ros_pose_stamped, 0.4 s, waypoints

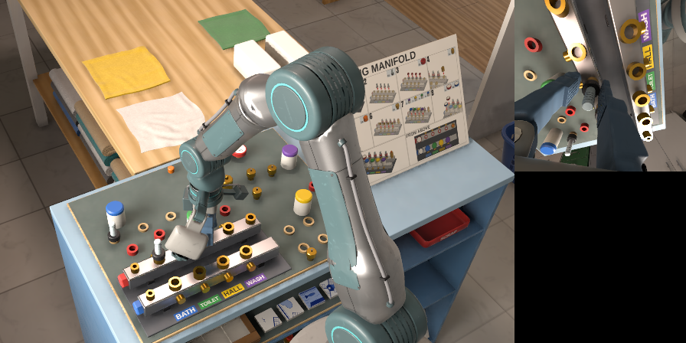R 458 85 80, -1 0 -100, -81 59 1, 32. Base. Camera -330 502 1172, 59 -40 -70, -52 -85 5
pose: {position: {x: 0.4582, y: 0.0846, z: 0.0799}, orientation: {x: 0.455, y: -0.890, z: -0.004, w: 0.002}}
gripper: {position: 0.0324}
base: {forward: 0.0000, left: 0.0000, turn_left: 0.000}

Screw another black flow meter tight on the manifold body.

pose: {position: {x: 0.4562, y: 0.0725, z: 0.0804}, orientation: {x: 0.789, y: -0.614, z: -0.004, w: 0.001}}
base: {forward: 0.0005, left: 0.0005, turn_left: 0.000}
